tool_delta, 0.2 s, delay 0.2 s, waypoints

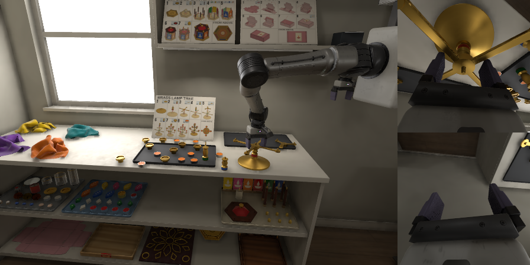R 870 264 1354, 0 100 0, -98 0 -19, 94. L 304 464 1077, 0 100 0, -98 0 -18, 72. Base. Camera 570, 0 35 94, 100 -1 0

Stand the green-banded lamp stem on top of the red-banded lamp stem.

R500500500500500499500 L493521467500500489500 B500500500
